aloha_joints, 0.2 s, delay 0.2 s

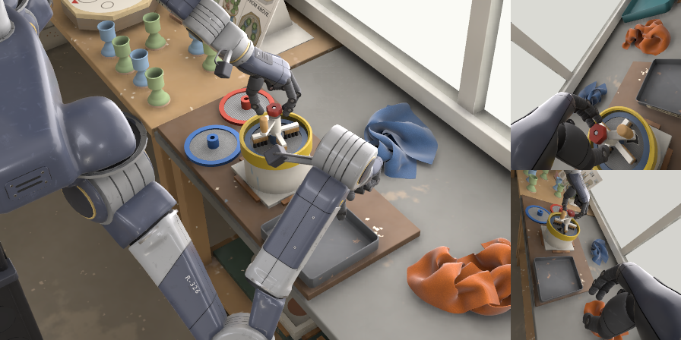R joints 72 53 -51 108 76 -99 -26, 422 -291 300, 0 0 -100, 71 70 0, 28, tips 15 25 124, 23 68 125, 6 68 125, -10 40 66, -21 39 60. L joints 29 105 -122 98 65 -29 58, 521 69 204, 0 1 -100, -86 52 1, 35, tips 15 -22 124, 23 -72 125, 6 -72 126, -10 -40 66, -21 -39 59. Torso joints 652. Base. Camera -133 -1003 1253, 35 63 -70, 84 -54 -6
[0.509, 1.827, -2.131, 1.702, 1.142, -0.513, 1.005, 0.37, 0.015, -0.022, 0.124, 0.023, -0.072, 0.125, 0.006, -0.072, 0.126, -0.010, -0.040, 0.066, -0.021, -0.039, 0.059, 1.252, 0.922, -0.898, 1.888, 1.333, -1.728, -0.451, 0.29, 0.015, 0.025, 0.124, 0.023, 0.068, 0.125, 0.006, 0.068, 0.125, -0.010, 0.040, 0.066, -0.021, 0.039, 0.060, 0.652, 0.000, 0.000, 0.000]

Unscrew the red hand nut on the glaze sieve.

[0.580, 1.762, -2.071, 1.593, 1.734, -0.429, 0.049, 0.37, 0.015, -0.021, 0.124, 0.023, -0.072, 0.125, 0.006, -0.072, 0.126, -0.010, -0.041, 0.066, -0.021, -0.039, 0.060, 1.251, 0.923, -0.898, 1.888, 1.333, -1.728, -0.450, 0.29, 0.015, 0.025, 0.124, 0.024, 0.068, 0.125, 0.006, 0.068, 0.125, -0.010, 0.041, 0.066, -0.021, 0.039, 0.060, 0.652, 0.000, 0.000, 0.000]
